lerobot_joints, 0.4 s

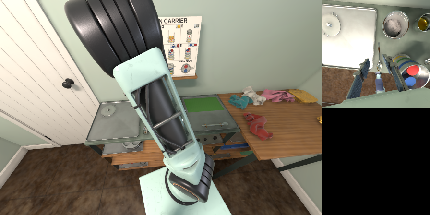R joints -41 25 -39 109 22 49 -14, 492 83 178, 7 2 -100, 10 -99 -2, 49. Torso joints 354. Base. Head -20 48. Camera -6 108 688, 63 -23 -74, -34 -94 0
{"j1.pos": -41.5, "j2.pos": 24.7, "j3.pos": -38.8, "j4.pos": 109.3, "j5.pos": 21.6, "j6.pos": 48.7, "j7.pos": -13.9, "grip.pos": 36, "t1.pos": 353.7, "forward.pos": 0.0, "left.pos": 0.0, "turn_left.pos": 0.0, "pan.pos": -20.0, "tilt.pos": 48.1}

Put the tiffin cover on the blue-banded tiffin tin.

{"j1.pos": -40.2, "j2.pos": 32.9, "j3.pos": -30.2, "j4.pos": 98.4, "j5.pos": 24.8, "j6.pos": 47.8, "j7.pos": -19.7, "grip.pos": 36, "t1.pos": 353.7, "forward.pos": 0.0, "left.pos": 0.1, "turn_left.pos": 0.0, "pan.pos": -20.0, "tilt.pos": 48.0}
